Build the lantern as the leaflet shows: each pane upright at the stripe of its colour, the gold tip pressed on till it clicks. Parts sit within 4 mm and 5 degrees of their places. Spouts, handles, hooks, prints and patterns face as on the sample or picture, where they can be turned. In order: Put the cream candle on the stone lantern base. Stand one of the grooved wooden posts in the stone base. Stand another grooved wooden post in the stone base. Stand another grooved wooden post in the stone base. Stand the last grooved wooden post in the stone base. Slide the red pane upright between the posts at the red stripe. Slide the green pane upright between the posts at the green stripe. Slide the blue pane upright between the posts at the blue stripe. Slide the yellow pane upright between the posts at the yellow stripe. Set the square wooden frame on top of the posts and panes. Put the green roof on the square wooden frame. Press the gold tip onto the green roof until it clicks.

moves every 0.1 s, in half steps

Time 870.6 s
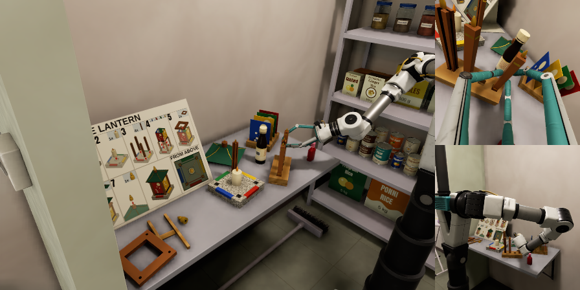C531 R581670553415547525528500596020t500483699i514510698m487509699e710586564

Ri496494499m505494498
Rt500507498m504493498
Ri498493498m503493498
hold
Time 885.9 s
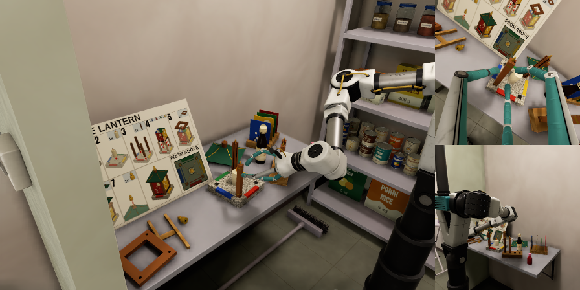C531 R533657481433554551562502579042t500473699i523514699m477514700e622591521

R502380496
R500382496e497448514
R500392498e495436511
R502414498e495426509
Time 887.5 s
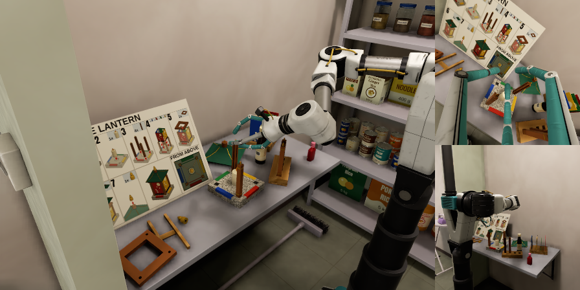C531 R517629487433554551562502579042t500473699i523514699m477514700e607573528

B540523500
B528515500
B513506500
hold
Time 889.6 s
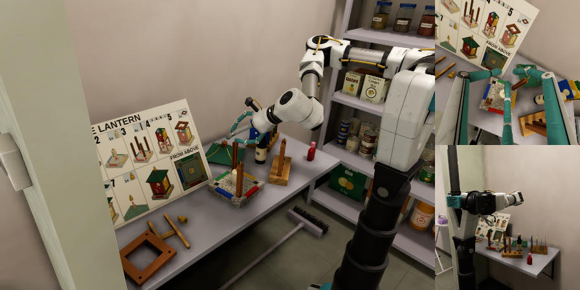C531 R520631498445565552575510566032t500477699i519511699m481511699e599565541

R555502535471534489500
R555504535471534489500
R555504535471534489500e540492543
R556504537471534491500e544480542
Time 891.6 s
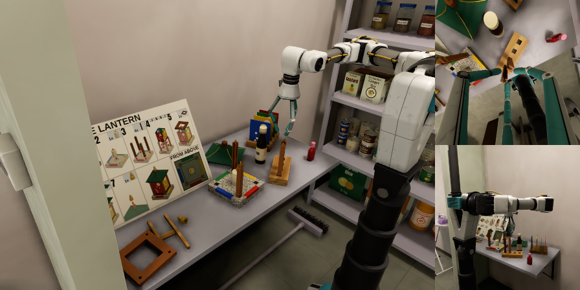C531 R573642530500600500595500468034t500477699i520512700m480511699e653573573

R512536505500502498500
R502524498
hold
hold
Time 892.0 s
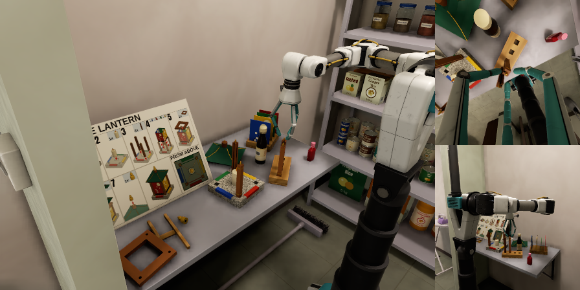C531 R574647531500600500595500467034t500477699i520512700m480511699e655575574

hold
R499516494502498500500
R499534492502496502500e506516497
R501550492e508522497
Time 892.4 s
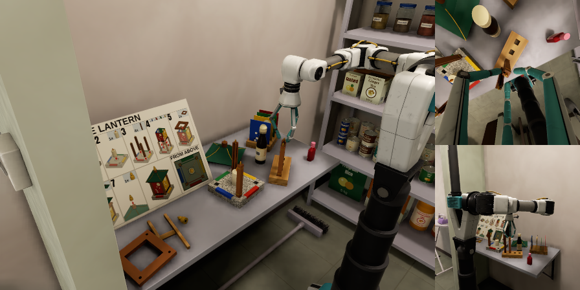C531 R574651530500600500595500469034t500477699i520512700m480511699e654577573

R499548494500496502500
R502544496500498500500
R500532498
R500518496
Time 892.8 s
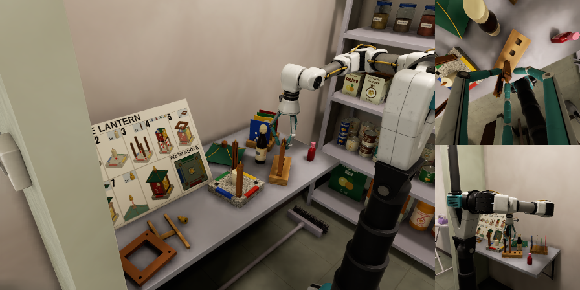C531 R574659530500600500595500470034t500477699i520512700m480511699e655580573

R500506496
hold
hold
Rt500505500i495497500m503498500
hold
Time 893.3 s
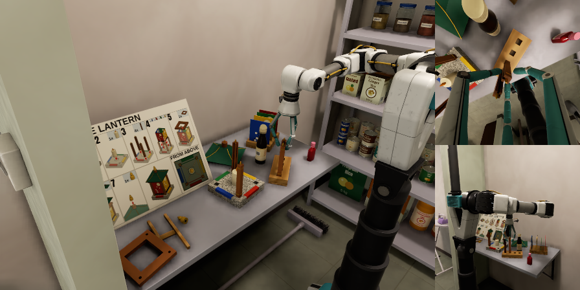C531 R574659530500600500595500470032t500478699i519511700m480511699e655581573

Rt500505500i495497500m503498500
Rt500505500i495497500m503498501
Rt500505500i495497500m503498501
Rt500505500i495497500m504498500
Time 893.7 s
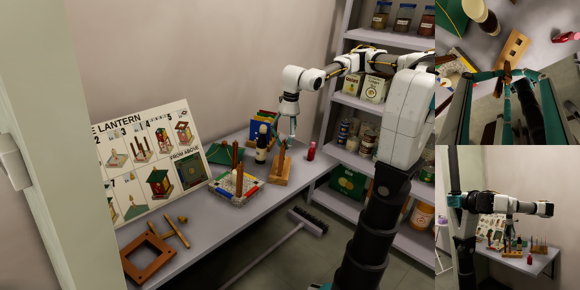C531 R574659530500600500595500470019t500485700i513507700m484509700e655581573

Rt500501500i498499499m503499499
Rt500506497i491495496m509495496
Rt500511496i485492494m515491494
Rt500513495i482490492m518490493
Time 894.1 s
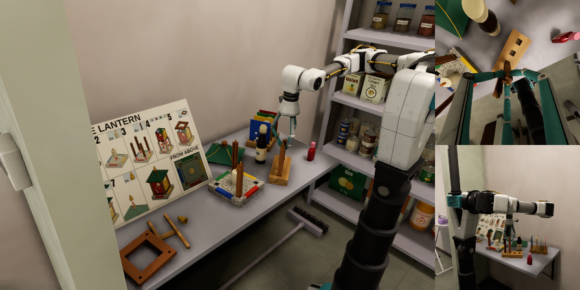C531 R574659530500600500595500470015t500488699i512507699m486507699e655581573

Ri482490492
Ri482490492
Rm518492493
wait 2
R500480496
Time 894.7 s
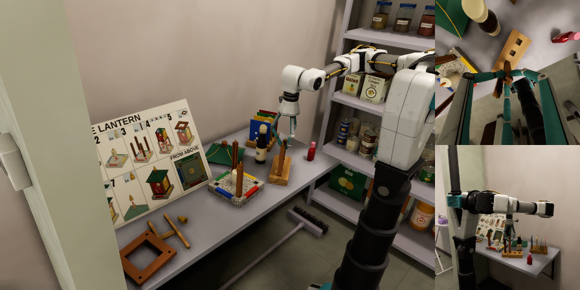C531 R574659530500600500595500470014t500488698i511506699m486507699e655581573

R498462496m518493494
R494444499
R486440499500502500500
R466446503500510500500
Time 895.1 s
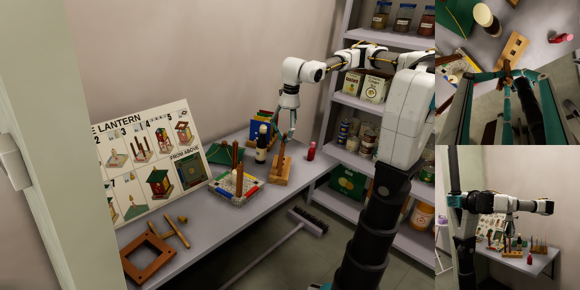C531 R573652530500600500595500470014t500488698i511506699m486507699e654577573

R444456503500518500500
R427470497500524500500
R420478485500526500500
R422486461500528500500t500510497i481490492m519494493
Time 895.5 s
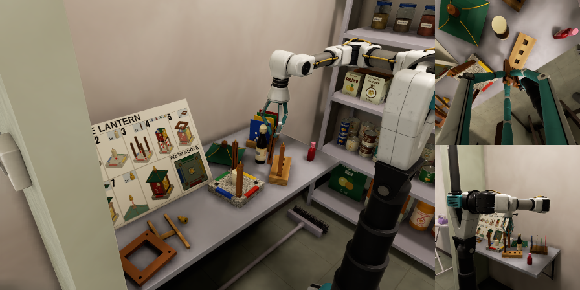C531 R561645530500600500590500456014t500489698i511506699m486507699e644574571

R426490436500530500500
R431494410500534500500
R436498393500536500500i482491493e412504456
R448506396500530502500e422502457
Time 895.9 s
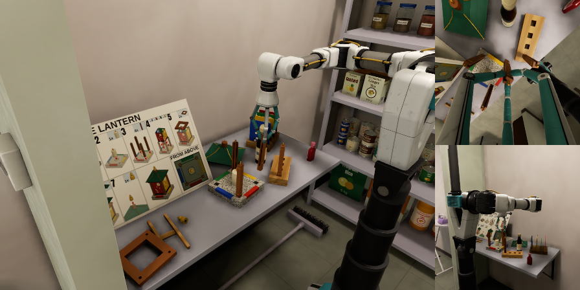C531 R549645515501600500579499439014t500489698i512506699m487508699e629575564

R460514415500522502500e440510463
R477522446t500509497i480491492e464514475
R489526473
R497518490
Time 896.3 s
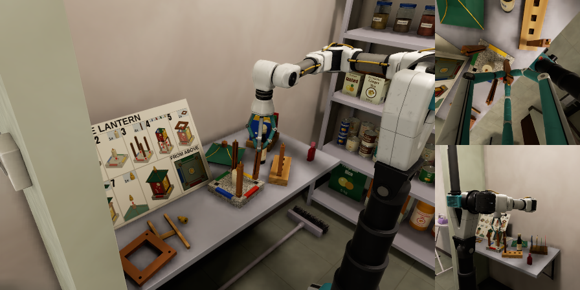C531 R545649506500600500575500434014t500489698i512506699m487508699e620576559

hold
hold
hold
hold
R498506500497498494500
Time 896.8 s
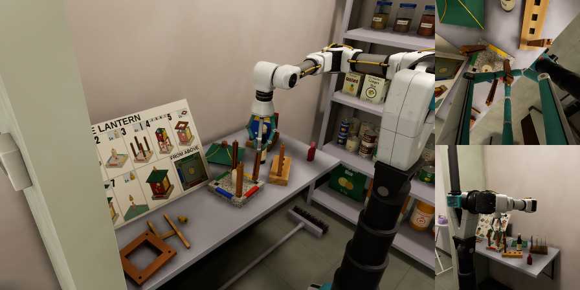C531 R545649507500600500575500434014t500489698i512506699m487508699e620577559

R494512501495496488500
R494512501
R496506498i480492491
hold
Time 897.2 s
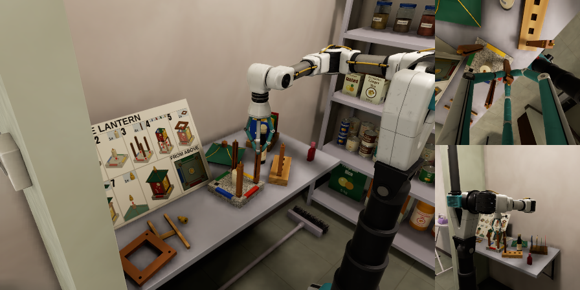C531 R544651507505600497576495435014t500489698i512507699m487508699e618578558

hold
hold
R498502498
R498504498
R500506498
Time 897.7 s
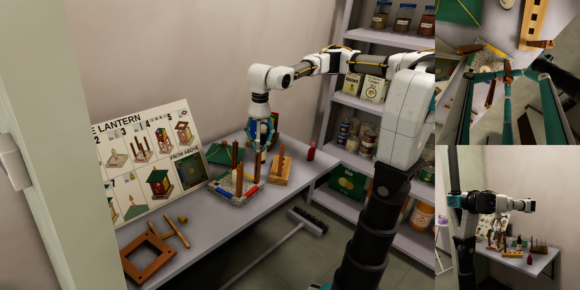C531 R544652507505600497576495435014t500489698i512507699m487508699e618578558

R500506498
R500506498i479493492
R500506496
R500506496
